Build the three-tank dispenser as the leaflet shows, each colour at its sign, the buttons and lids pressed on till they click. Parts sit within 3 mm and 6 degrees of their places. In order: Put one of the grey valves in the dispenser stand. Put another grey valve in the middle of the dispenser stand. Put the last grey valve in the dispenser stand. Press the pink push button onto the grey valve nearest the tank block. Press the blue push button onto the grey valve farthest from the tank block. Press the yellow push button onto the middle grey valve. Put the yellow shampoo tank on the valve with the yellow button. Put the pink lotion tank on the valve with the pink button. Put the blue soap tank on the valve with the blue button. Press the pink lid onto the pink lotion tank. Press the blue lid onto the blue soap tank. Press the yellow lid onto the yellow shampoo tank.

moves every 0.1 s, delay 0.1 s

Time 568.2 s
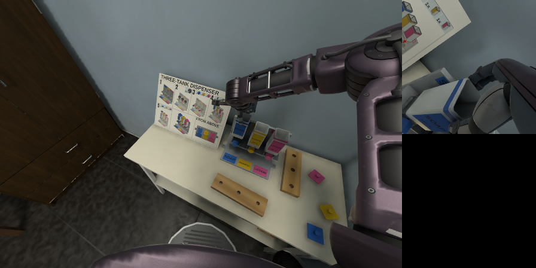C551 R545607353522597488545501589046t512508605i520567605m505567605r492535547l481535542e568526300 E507552

R499509499
R499508499
R499507500
R499505500
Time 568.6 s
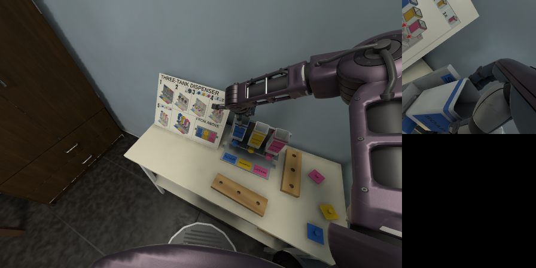C551 R545611353522597488545501589046t512508605i520567605m505567605r492535547l481535542e568529301 E507552

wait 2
R498500499
hold
Rt502518498i500491499m499491499r500501499
R499499499t501506500i500497500m500497500r500501500
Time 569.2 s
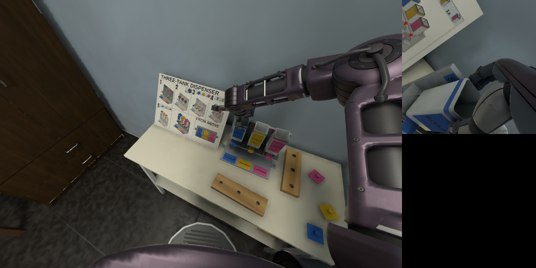C551 R545613353522597488545501589047t512508605i520567605m505568605r492536547l481535542e568530302 E507552

Rt500499500i500501500m500501500r500499500
R499498499t500497500i500503500m500503500r500499500
R499497499t500495500i500505500m500505500
R499493499t500493500i500510500m500509500r500499503l500499503
R499489499t500495500i500507500m500507500l501497503
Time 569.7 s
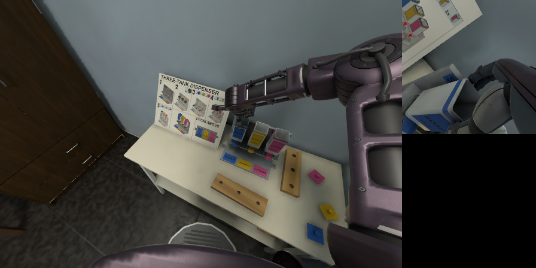C551 R546612353522597488545501589055t512504605i520571605m505571605r492535547l481535542e568530301 E507552

R499481499t500498500r500499506l500499503e500487495
R499477499l501498503e500484494
R498483499t501501500l500500504
Rr500500503
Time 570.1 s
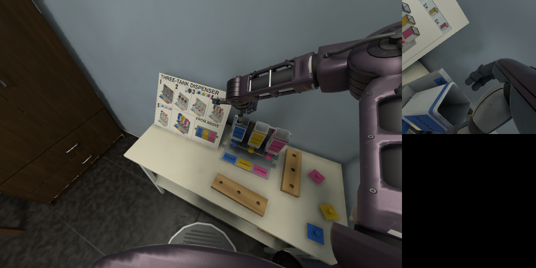C551 R546604353522597488545501589064t512500605i520577605m505577605r492534553l482533546e568525299 E507552

Rr500500502
Rl500500501
hold
Rl501500501
R499499498
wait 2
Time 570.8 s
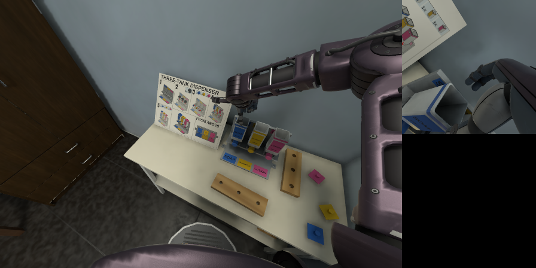C551 R545604353522597488545501589063t513501605i520577605m505577605r492534555l482533550e569524299 E507552

hold
R501488498t500511500i500488500m500488500
R506475496
R520468490500501501500t500511500i500488500m500488500
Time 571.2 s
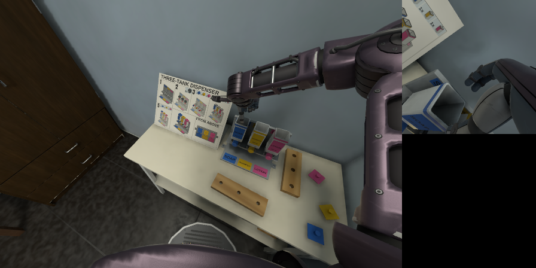C551 R546601353522597488545501589054t513506605i520572605m505572606r492534555l483533550e569524298 E507552

R534469485500503502500t500510500
R546480481501507504500t500503500i500495500m500495500e539488469
R552492479501511507500t500502500i500496500m500496500e542496467
R554503478501513507500i500499500m500499500e543505467
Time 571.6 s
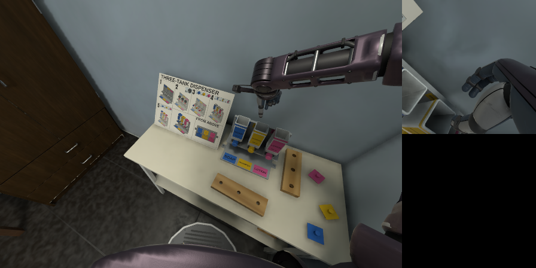C551 R561591347517598487551502586034t513515605i520562605m505563605r492534555l483533550e581517289 E507552

R554510478501512507500t500507499i499497500m500497499l500500499
R552516479501511505500t500503500i500499500m500499500l500499500e541524469
R550519479500511504500t500508499i499495500m500495499l500500499e539530468
R549522479500511503500t499500500i500501500m500500501l500500501e534534469
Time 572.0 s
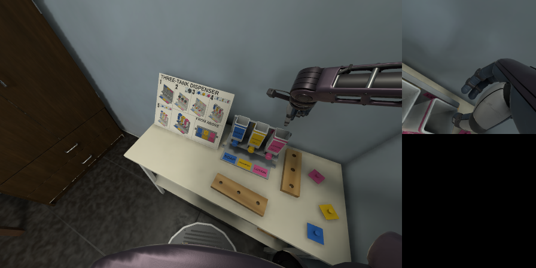C551 R583596338505599487564507576028t513519604i520560605m505560605r492534555l482533550e599522275 E507552

R548525479501511503500i500501500m500501500e530536468
R546528479502511502500t500497500e524534470
R545531480502511501500e520533470
R543533481502511500500e515531474
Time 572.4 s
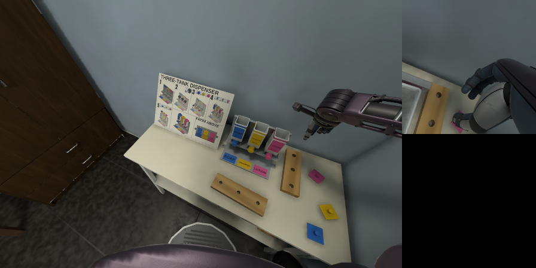C551 R602607330499599488575509565029t512519604i520560605m505560605r492534555l482533550e611536262 E507552

R542535481502512500500e511528478
R540537481503512499500e509527480
R538539482504513499500e506524486
R536542482504514498500
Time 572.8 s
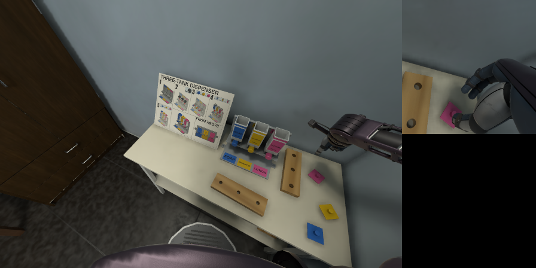C551 R620622322497600492585507552029t513518604i520560605m505560605r492534555l482533550e616548253 E507552

R532543484504514497500
R528545485505514497500
R524545488505513497500
R516540491504509498500e495521510
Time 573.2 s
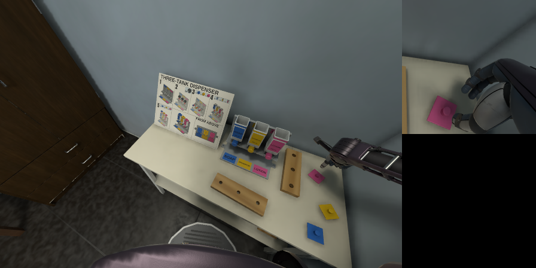C551 R635642315500600499595501532029t513518604i520560605m505560605r492534555l482533550e615557253 E507552

R508531495e496519506
R502517497
hold
R499499500
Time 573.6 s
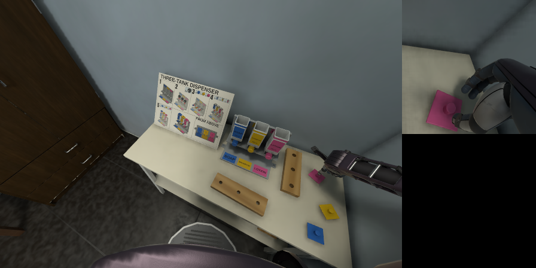C551 R637651314501600501596499529029t513518604i520560605m505560605r492534555l482533550e614562255 E507552

hold
R499500500
R500506501
R501513501
R501517501499499499500
